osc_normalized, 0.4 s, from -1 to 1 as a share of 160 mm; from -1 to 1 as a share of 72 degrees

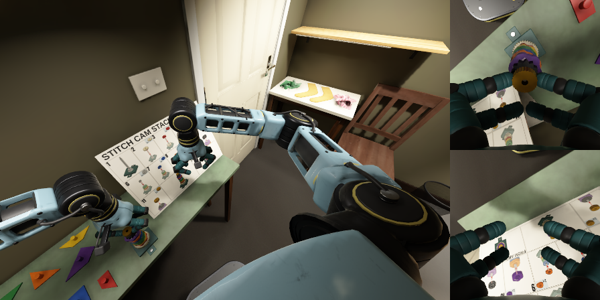R 444 -116 174, 0 0 -100, 14 99 0, 40, tips 19 -28 112, 19 28 112, -19 28 112, -19 -28 112. L 390 132 111, 0 0 -100, 29 96 -1, 19, tips 19 17 109, 19 -18 109, -19 -9 103, -19 9 103. Base. Camera 122 -40 609, 58 -35 -74, -52 -85 0

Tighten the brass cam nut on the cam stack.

[0.000, -0.002, 0.000, 0.000, 0.000, 0.000, 0.29, 0.000, 0.000, 0.000, 0.000, 0.000, 0.000, 0.000, 0.000, 0.000, 0.000, 0.000, 0.000, -0.064, -0.064, -0.002, 0.000, 0.000, -0.613, 0.93, 0.000, 0.013, 0.018, 0.000, -0.020, 0.019, 0.000, -0.031, 0.034, 0.000, 0.032, 0.035, 0.000, 0.000, 0.000]
